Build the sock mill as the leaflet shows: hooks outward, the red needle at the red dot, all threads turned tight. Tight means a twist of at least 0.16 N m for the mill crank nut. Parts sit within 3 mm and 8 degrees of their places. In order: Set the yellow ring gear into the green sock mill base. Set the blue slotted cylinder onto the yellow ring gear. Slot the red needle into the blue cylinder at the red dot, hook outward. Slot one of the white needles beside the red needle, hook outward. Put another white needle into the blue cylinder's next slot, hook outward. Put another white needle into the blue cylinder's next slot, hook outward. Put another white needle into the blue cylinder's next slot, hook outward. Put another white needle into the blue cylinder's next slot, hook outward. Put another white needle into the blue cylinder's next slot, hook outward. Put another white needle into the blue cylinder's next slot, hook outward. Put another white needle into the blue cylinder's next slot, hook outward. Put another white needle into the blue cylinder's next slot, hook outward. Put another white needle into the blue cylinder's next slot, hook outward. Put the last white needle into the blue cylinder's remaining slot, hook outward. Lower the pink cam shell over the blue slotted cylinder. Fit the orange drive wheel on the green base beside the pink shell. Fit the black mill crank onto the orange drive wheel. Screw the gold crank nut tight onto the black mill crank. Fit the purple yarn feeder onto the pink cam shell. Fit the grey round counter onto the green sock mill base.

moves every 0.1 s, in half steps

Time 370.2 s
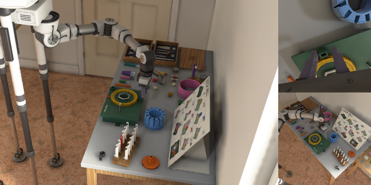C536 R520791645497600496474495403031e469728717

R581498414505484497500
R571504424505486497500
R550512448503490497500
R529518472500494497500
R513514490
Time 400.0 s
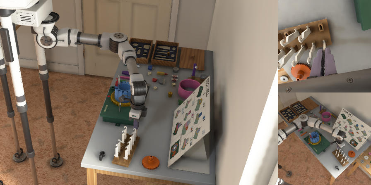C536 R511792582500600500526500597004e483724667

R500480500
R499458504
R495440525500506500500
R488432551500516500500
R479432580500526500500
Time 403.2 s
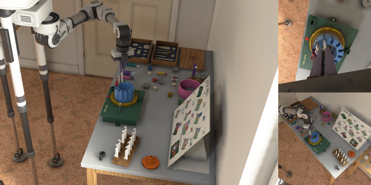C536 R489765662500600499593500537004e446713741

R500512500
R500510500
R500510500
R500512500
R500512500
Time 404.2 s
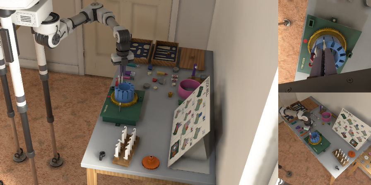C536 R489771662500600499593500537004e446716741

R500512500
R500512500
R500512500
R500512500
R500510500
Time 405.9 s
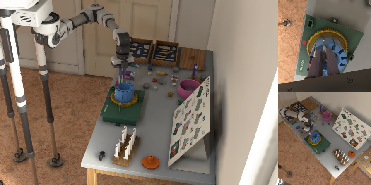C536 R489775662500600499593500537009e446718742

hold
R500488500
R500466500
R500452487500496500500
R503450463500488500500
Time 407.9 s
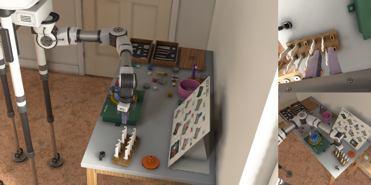C536 R497781578500600501527500596015e483717666

hold
hold
hold
R500500500
hold
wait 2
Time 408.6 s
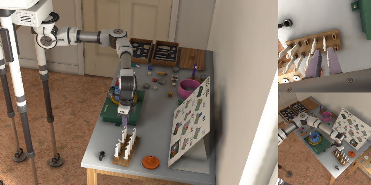C536 R498783577500600500526500597015e483718665

R500508500
R500518500
R500532500
R500538500500498500500
R500534500
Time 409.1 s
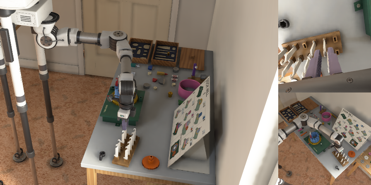C536 R498790577500600500525500597015e483721665

R500526500
R500514500
hold
hold
R500500500500500500484
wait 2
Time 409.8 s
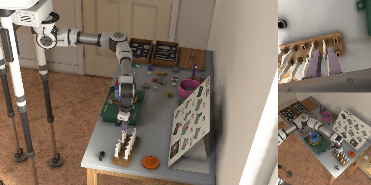C536 R498792577500600500525500597015e483722665

hold
hold
hold
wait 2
R500480500
R499458504500502500500
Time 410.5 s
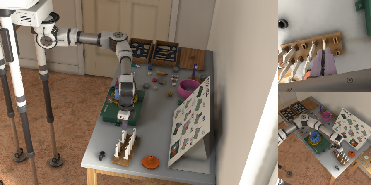C536 R498790577500600500525500597004e483722665

R499440520500508500500
R499434541500518500500
R498438570500534500500
R497446595500548500500
R497454611500554500500
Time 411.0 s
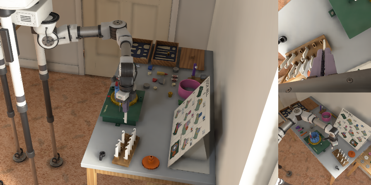C536 R497774594501600499552500586004e482713680

R497458614502556501500e477488607
R497460614502556501500
R497460614502556501500
R498460616502556501500
R498460616502556501500
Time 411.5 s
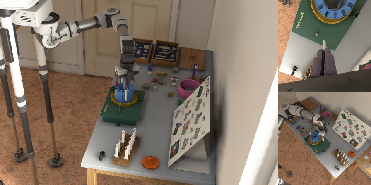C536 R496763625500600500588500548004e473709709

R496460615502556501500
R497460614500556500500
R497462614500556500500
R499470609502554501500e433492572
R497500592502546501500e438492560
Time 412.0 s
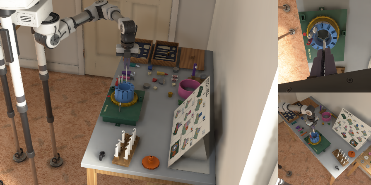C536 R495754653500600499600500504004e455708733

R499530572500536500500e448508548
R500542540500520500500
R501538514
R500522503
hold
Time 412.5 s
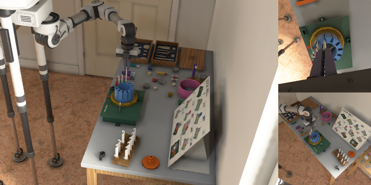C536 R495761663499600500599500487004e448711739

hold
hold
R501502498
R501504498500502500500
R500508500
R500510500
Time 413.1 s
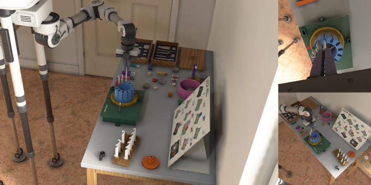C536 R495762663500600500599500486004e448712739

R500512500
R500512500
R500512500
R500510500
R500510500
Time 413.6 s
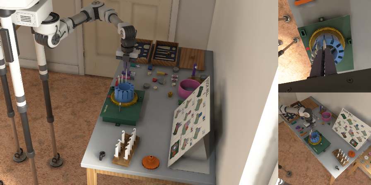C536 R495765663500600499599500486004e448713740

R500512500
R500512500
R500512500
R500510500
R500510500
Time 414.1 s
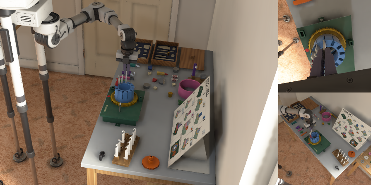C536 R495769663500600500599500486004e448715740

R500512500
R500512500
R500512500
R500512500
R500510500
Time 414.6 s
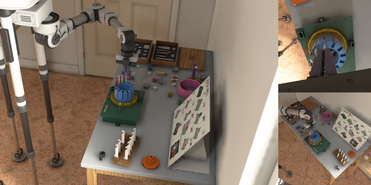C536 R495772663500600500599500486004e449716740

R500510500
R500512500
R500512500
R500510500
R500506500
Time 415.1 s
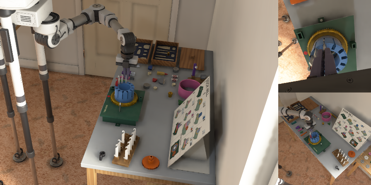C536 R495775663500600500599500486004e449717740

hold
hold
R500500500500500500510
R500500500500500500506
hold
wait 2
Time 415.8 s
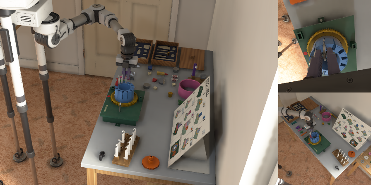C536 R495775663500600500599500486009e449718740

hold
R500496500
R500476500
R501456496500498500500
R504450474500488500500
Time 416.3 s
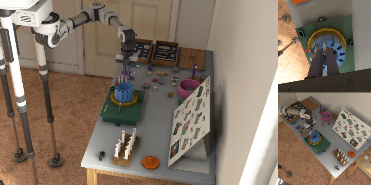C536 R495770662500600499599500487009e449715740

R508456444500474500505
R513480411500458500500
R517506388500448500503
R519520377500444500500
R519522377500442500500e572506401
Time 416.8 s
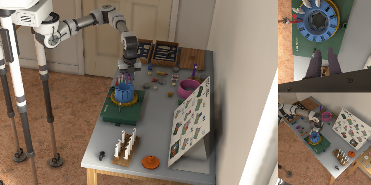C536 R499767635500600500595500531014e465710722

R516524377500440500500
R517526378500440500500
R519524377498442499500
R519524377498442499500
R519524377500442500500
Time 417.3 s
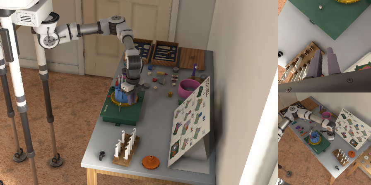C536 R504773605500600500569500572012e480712691

R519526379500442500503
R518528384498444499500
R517530394498450499500
R513530424498464499500
R507528458500480497500
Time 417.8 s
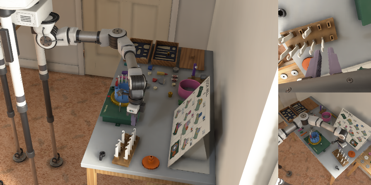C536 R508781576499600500529500596015e482716662

R505518485498490499500
hold
R502502501500500500500
R500500500
hold
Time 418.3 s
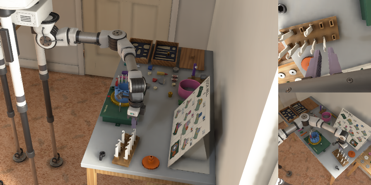C536 R509783574500600500525500597015e482717660

R500508500
R500518500
R500532500
R502538501
R500536500
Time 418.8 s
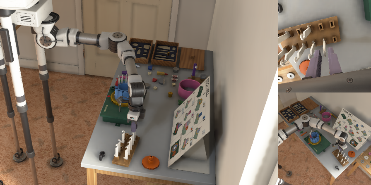C536 R509789574500600500525500597015e482720660

R500526500
R500512500
hold
R500500500500500500484
hold
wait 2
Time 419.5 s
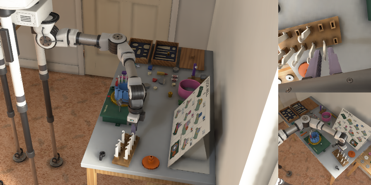C536 R509792574500600500525500597010e482721659

hold
hold
hold
hold
R500480500
R500458503500502500500
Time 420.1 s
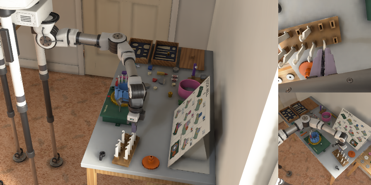C536 R509789574500600500526500597004e482721659

R499438523500516500500
R497430550500532500500
R494434584500554500500e500474589
R490444610500572500500e494480611
R488454624502580501500
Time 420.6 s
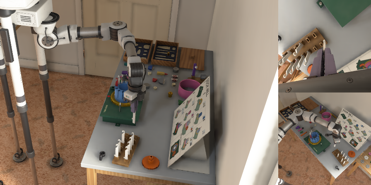C536 R507774591501600499560500580004e482713678

R487458629502584501500
R489458627502584501500
R489458627502584501500
R489458627502584501500
R489458627502584501500
